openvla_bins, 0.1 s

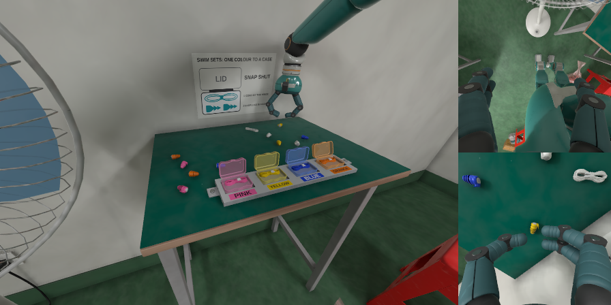R 202 -137 633, -5 88 48, -93 -22 31, 20, tips 0 -19 129, 12 18 131, -12 18 131. L -227 -7 -124, 0 86 51, 70 -37 61, 126, tips 0 75 145, 12 -74 147, -12 -74 147. Base. Head -45 31. Camera 247, 0 -86 -51

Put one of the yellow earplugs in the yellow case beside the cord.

128 129 128 125 136 134 41 128 128 128 128 128 128 128 128 128 128 128 128 128 128 128 255 128 128 128 128 128 128 128 128 128 128 128 128 128 128
